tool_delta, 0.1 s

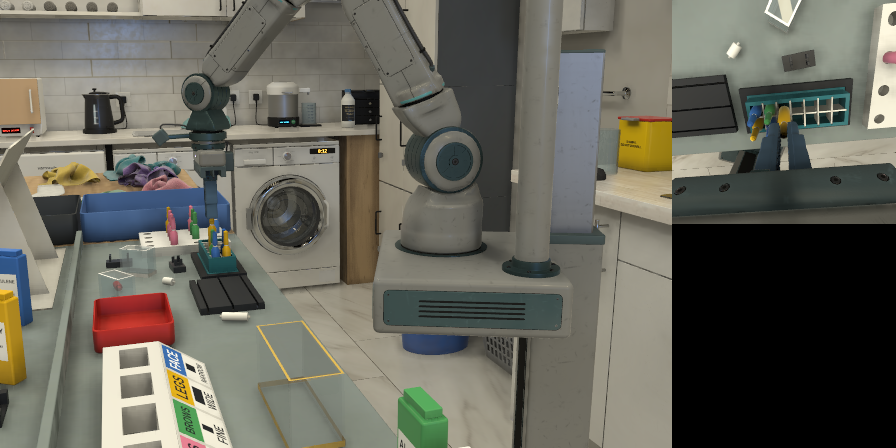R -241 263 1327, 0 100 1, -30 -1 95, 7. Base. Camera 381, 0 21 98, 100 1 0

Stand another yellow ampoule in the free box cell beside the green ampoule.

R501500502500500500499 B500500500
